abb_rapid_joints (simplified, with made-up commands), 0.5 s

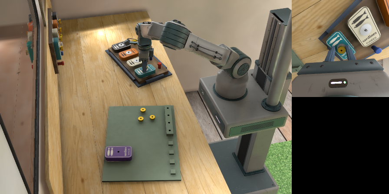R joints -15 53 -73 116 61 62 111, 426 -270 66, 0 1 -100, -33 -95 -1, 34. Torso joints 489. Base. Camera 768 1179 1174, -17 -73 -66, -97 24 -1
MoveAbsJ [-14.8,53.0,-73.2,115.9,61.0,62.4,110.7], v10, fine, tool0;
g_MoveTo 34.5;
Set_torso [489.3];
Set_base [0.0,0.0,0.0];

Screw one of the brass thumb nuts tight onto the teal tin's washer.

MoveAbsJ [-13.2,50.1,-70.1,115.7,58.0,59.9,95.3], v30, fine, tool0;
